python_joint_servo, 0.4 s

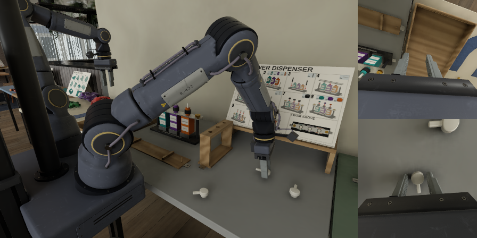R joints 34 44 9 83 -46 46 -94, 491 -472 19, 2 -17 -99, -99 -10 0, 41. L joints 20 1 19 104 -21 75 15, 372 297 280, 0 0 -100, -19 98 0, 38. Torso joints 515. Base. Camera -163 -608 444, 72 60 -35, 63 -77 -2
right.servo_j([0.588, 0.770, 0.151, 1.455, -0.801, 0.811, -1.636])
right.gripper.move(0.041)
left.servo_j([0.355, 0.026, 0.332, 1.811, -0.368, 1.309, 0.260])
left.gripper.move(0.038)
torso.move(0.515)
base.move(0.000, 0.000, 0.000)

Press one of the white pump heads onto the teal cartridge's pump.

right.servo_j([0.588, 0.770, 0.151, 1.455, -0.801, 0.812, -1.636])
right.gripper.move(0.016)
